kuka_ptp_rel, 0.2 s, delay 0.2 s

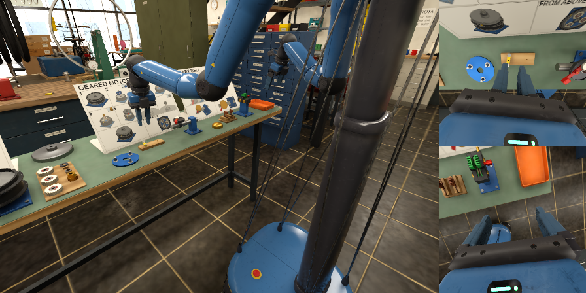R joints 21 -9 131 0 -100 160, 407 -343 192, 35 -14 -93, -5 -99 13, 94. L joints 15 20 83 1 -96 154, 572 343 120, 13 1 -99, -19 -98 -4, 23. Torso joints 816. Base. Camera -257 696 439, 64 -61 -46, -69 -72 -1

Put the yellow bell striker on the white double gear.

L: PTP_REL {A1 0.19, A2 0.79, A3 -2.10, A4 -0.14, A5 0.09, A6 -0.20}
